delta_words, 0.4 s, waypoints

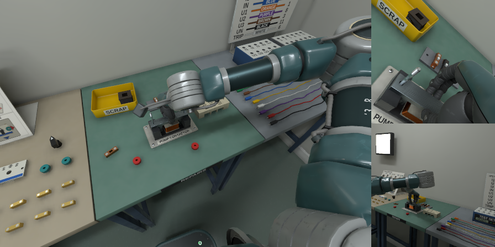R -58 417 355, 1 100 3, -45 -2 89, 21, tips 16 31 123, 23 67 124, 6 66 124, -10 42 56, -22 42 51. Base. Camera 483, 0 78 62, 100 0 0

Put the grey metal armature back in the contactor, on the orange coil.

R left 1 up 12 away 3 tipaway 0 open 6t500497500i500503500m500503500r500500500l500500500 B500500500
